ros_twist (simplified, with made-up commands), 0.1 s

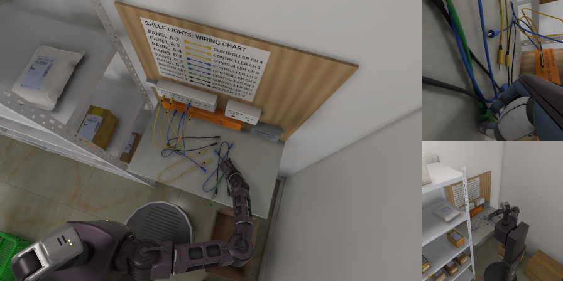R 528 -329 862, 60 -14 -79, 23 97 0, 1, tips 12 29 105, 13 49 107, 5 36 62, -8 34 55, -18 33 50. Base. Camera 250 -314 1977, 31 10 -94, 31 -95 1

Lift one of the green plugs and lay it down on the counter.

twist: {linear: {x: 0.000, y: 0.000, z: 0.000}, angular: {x: 0.00, y: 0.00, z: 0.00}}
gripper: {position: 0.000}
thumb: {thumb_x: 0.000, thumb_y: 0.000, thumb_z: 0.000}
index: {index_x: 0.000, index_y: 0.000, index_z: 0.000}
middle: {middle_x: 0.000, middle_y: 0.000, middle_z: 0.000}
ring: {ring_x: 0.000, ring_y: 0.000, ring_z: -0.013}
little: {little_x: 0.000, little_y: 0.000, little_z: 0.000}
cmd_vel: {linear: {x: 0.000, y: 0.000}, angular: {z: 0.00}}
